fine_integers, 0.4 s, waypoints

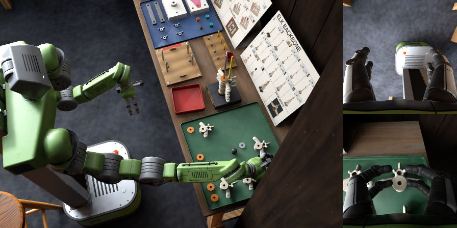R 843 -414 858, 80 0 -60, 0 -100 0, 23, tips 18 -22 130, 18 18 129, -18 22 130, -18 -24 131. L 342 183 715, 0 0 -100, 0 -100 0, 126, tips 18 74 147, 18 -74 147, -18 -74 147, -18 74 147. Base. Camera 401 -746 2196, 7 47 -88, 96 -28 -7
84263,-41403,85781,-28105,-3,-13982,2342,1842,-2164,13008,1842,1777,12948,-1842,2205,13050,-1842,-2353,13082,34241,18329,71537,31410,14,1,12610,1842,7401,14657,1842,-7408,14653,-1842,-7408,14653,-1842,7409,14653,0,0,0

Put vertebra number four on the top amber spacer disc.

84169,-40641,90485,-28100,-3,-13995,1768,1842,-2026,12917,1842,1333,12755,-1842,1505,12766,-1842,-1584,12800,34243,18332,71535,31405,14,-2,12610,1842,7402,14657,1842,-7408,14653,-1842,-7408,14653,-1842,7409,14653,-1,9,1
